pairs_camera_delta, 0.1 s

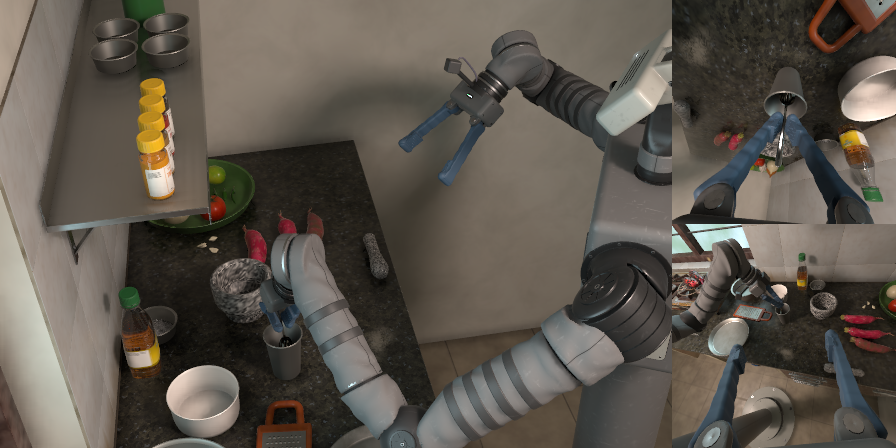R 167 -118 1632, -66 75 10, -45 -49 75, 124. L -101 180 1644, -16 50 85, -88 32 -35, 5. Camera 1263, -5 -80 -60

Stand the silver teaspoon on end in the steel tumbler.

R: position x=+0 y=+0 z=+0 | L: position x=+2 y=+27 z=+22 rotation rx=-0.1 ry=-0.1 rz=+0.1 grip=-5
